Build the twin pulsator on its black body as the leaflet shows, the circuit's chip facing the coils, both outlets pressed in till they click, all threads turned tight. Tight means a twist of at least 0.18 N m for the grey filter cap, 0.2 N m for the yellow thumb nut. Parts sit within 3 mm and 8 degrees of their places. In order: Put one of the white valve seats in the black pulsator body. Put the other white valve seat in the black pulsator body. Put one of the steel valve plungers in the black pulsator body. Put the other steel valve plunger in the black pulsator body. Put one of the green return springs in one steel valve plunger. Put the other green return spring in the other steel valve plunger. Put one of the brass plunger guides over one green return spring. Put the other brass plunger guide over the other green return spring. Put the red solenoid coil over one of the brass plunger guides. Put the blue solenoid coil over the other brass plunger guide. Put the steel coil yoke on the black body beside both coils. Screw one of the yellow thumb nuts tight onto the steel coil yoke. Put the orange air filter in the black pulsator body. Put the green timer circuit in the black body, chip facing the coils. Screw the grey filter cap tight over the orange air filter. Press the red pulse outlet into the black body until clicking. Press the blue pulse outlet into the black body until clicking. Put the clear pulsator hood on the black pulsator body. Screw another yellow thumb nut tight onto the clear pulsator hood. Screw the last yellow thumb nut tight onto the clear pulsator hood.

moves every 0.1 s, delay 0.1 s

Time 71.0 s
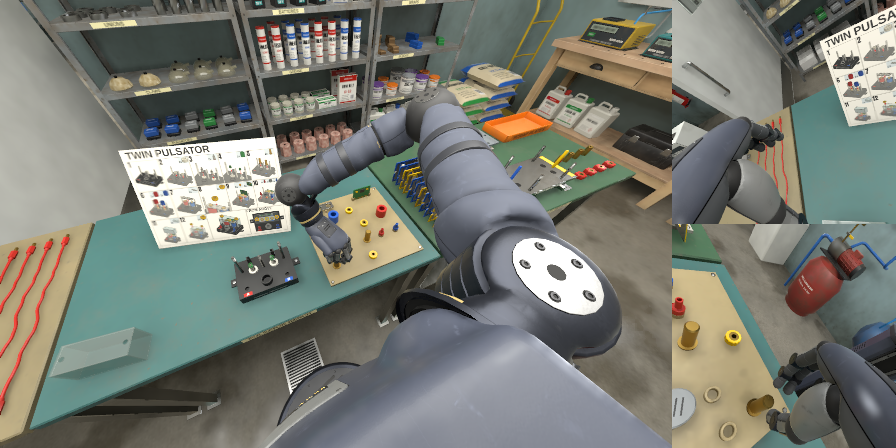C551 R501634333501600499583498445024t515527625i524566625m507566625r490540566l479539559e544550354 L367565291500600500563500423096t515512623i521394624m504394625r487393622l472396602e373560205 E461551

hold
hold
R500506501
R500512501
R500515500
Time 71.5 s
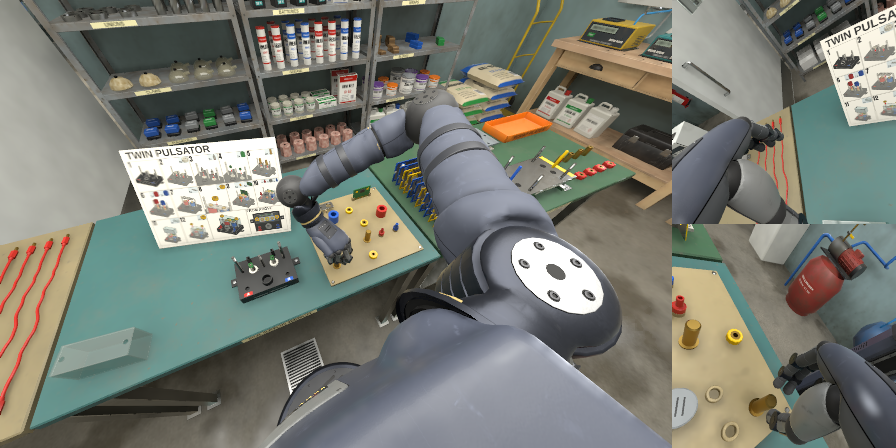C551 R501637333502600499583498445024t515527625i524566625m507566625r490540566l479539559e543551354 L367565291500600500563500423096t515512623i521394624m504394625r487393622l472396602e373560205 E461551

R500513500
R500508500
hold
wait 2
Rt500506500i500496500m500495500
hold
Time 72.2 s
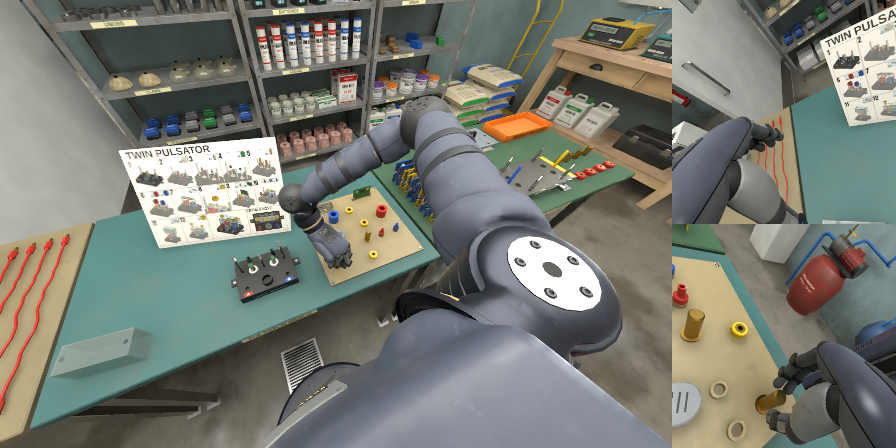C551 R501641333502600499583498445023t515527625i524566625m507566625r490540566l479539559e542553354 L367565291500600500563500423096t515512623i521394624m504394625r487393622l472396602e373560205 E461551

Rt500506500i500495500m500495500
Rt500506500i500495500m500494500
Rt500504500i500497500m500495500
Rt500501500i500501500m500494500
Rt500506498i499497499m499498499
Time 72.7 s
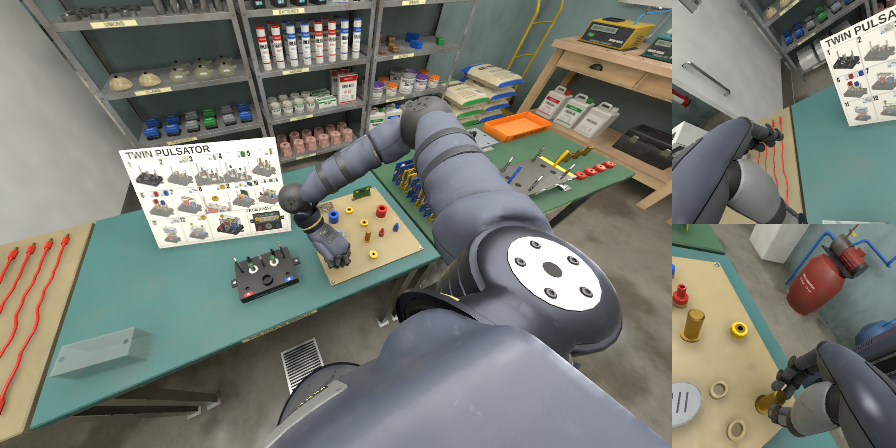C551 R501640333502600499583498445012t515533626i524561626m507559626r490540566l479539559e542553354 L367565291500600500563500423096t515512623i521394624m504394625r487393622l472396602e373560205 E461551

Rt501511496i499495498m499497497r500501498l500501498
Rr500500497l501500497
Rt501510497i499494498m500497498r500500497
R497494497i499493498r500500497l501500497e497495501
R492485493r500500497e495490500
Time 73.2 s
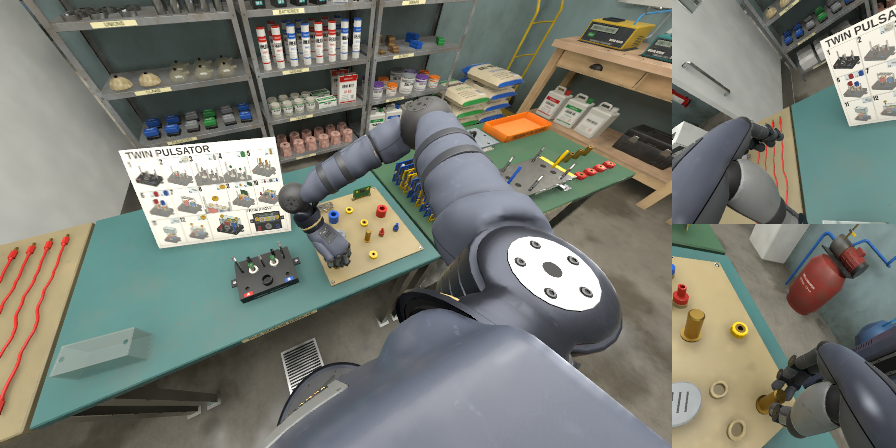C551 R501640333502600499583498445010t515535624i524561625m506558625r490540563l479539557e542552354 L367565291500600500563500423096t515512623i521394624m504394625r487393622l472396602e373560205 E461551

R482481484l500500498e487492500
R470485472r500500497l500500498e472497499
R462489465e460498497
R458490465t501510497r500501497l500501498e455500494
R454490471m500496499e454500491
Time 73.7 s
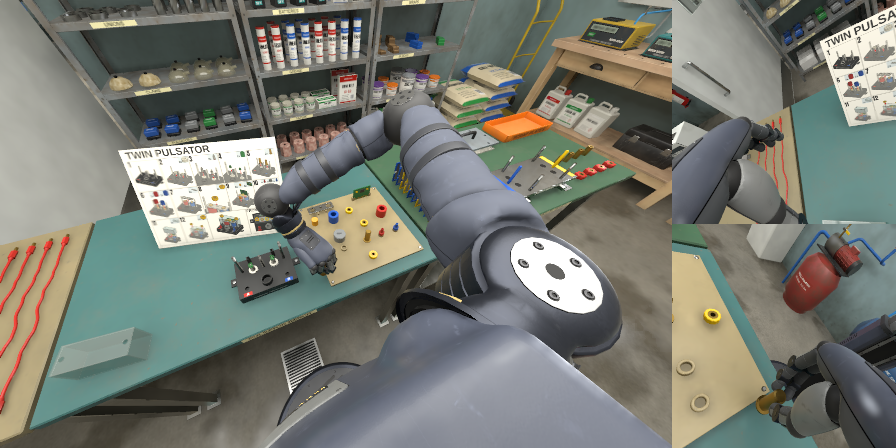C551 R489633322502600500583498445010t515535624i524561625m506558625r490540559l479539554e531550354 L367565291500600500563500423096t515512623i521394624m504394625r487393622l472396602e372560205 E461551

R451489481t501511497i499493498l500501498
R448488494i498492498r500501499l500501499
R448489507l500501499
R450490517r500501499l500501499
R452490524t501513496m500496498r499501499
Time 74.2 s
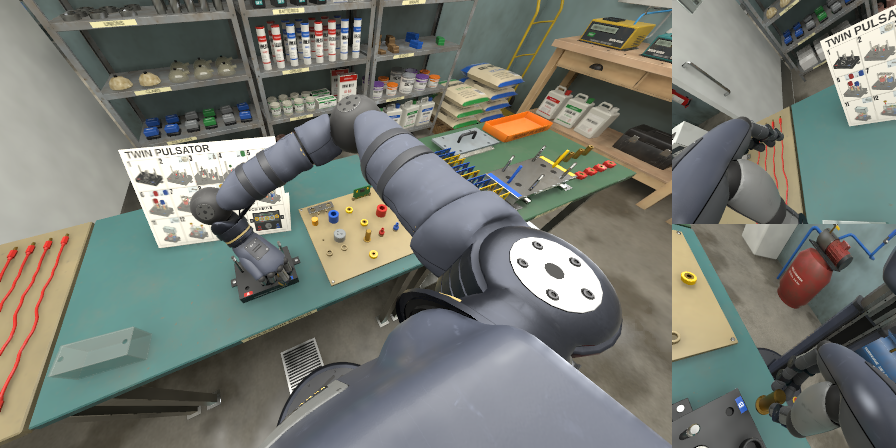C551 R460626316502600499583498445009t515535625i524561626m506558625r490541557l478541551e503550345 L367564291500600500563500423096t515512623i521394624m504394625r487393622l472396602e373560206 E461551

R457493525
R464498523i499492497r500501499
R476501516t502513496
R489501508
R498501502t502511497i499493498
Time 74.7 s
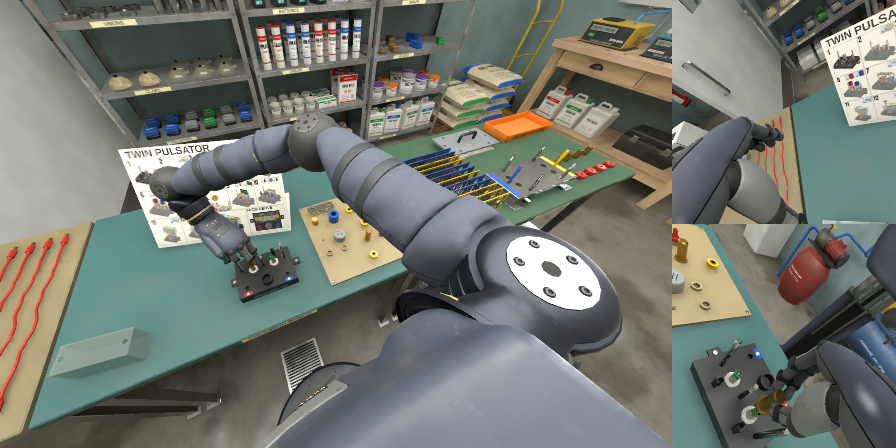C551 R441624326502600499583498445009t515535625i524561625m507558625r490543556l478542551e491553337 L367564291500600500563500423096t515512623i521394624m504394625r487393622l472396602e373560205 E461551

Rt501509497m500497499
hold
Rr499500500
Ri498494498
R500502498501500500500
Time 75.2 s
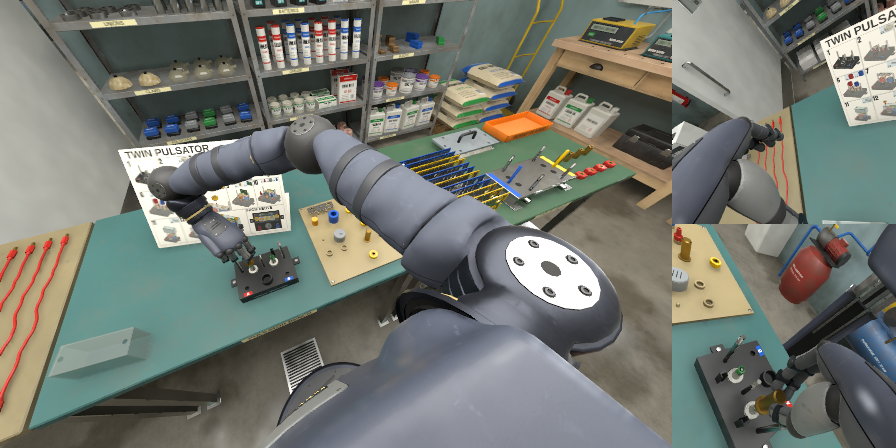C551 R441624326502600499583498445010t515535624i524560626m507558625r490543556l478542551e491553337 L367564291500600500563500423096t515512623i521394624m504394625r487393622l472396602e373560205 E461551

R500504497502500499500
R500507498502500499500
R499508499
R500511500
R500513501
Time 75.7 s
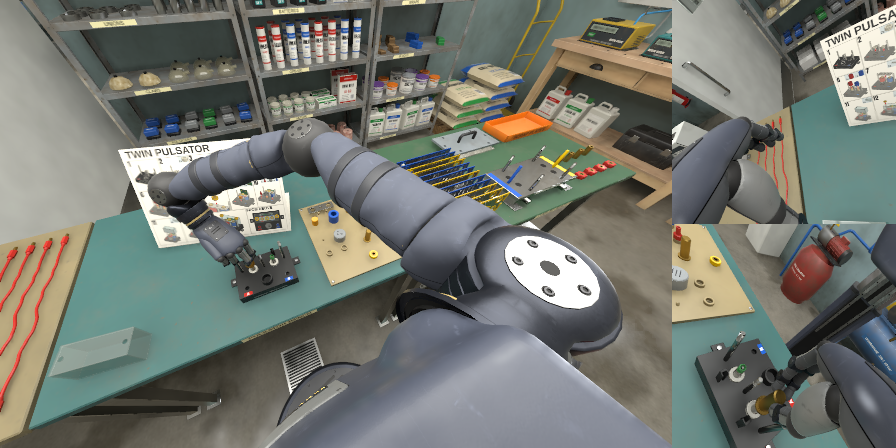C551 R441627326503600502583499445010t515535624i524561626m507558625r489543556l478542551e490555336 L367564291500600500563500423096t515512623i521394624m504394625r487393622l472396602e373560205 E461551

R500514501
R500513500
R500508500t502510498l500500501
R500503500
hold
